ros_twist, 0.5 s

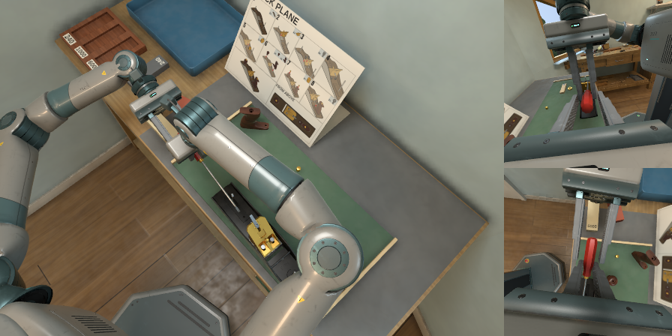R 570 130 184, 8 26 -96, 96 -28 0, 23. L 576 157 189, -27 -92 -28, -96 28 0, 48. Base. Camera 324 -221 1012, 32 23 -92, 57 -82 0

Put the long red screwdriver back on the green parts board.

right_twist: {linear: {x: 0.000, y: 0.000, z: 0.000}, angular: {x: 0.00, y: 0.00, z: 0.00}}
right_gripper: {position: 0.013}
left_twist: {linear: {x: 0.024, y: 0.108, z: 0.035}, angular: {x: 0.00, y: 0.00, z: 0.00}}
left_gripper: {position: 0.048}
cmd_vel: {linear: {x: 0.000, y: 0.000}, angular: {z: 0.000}}
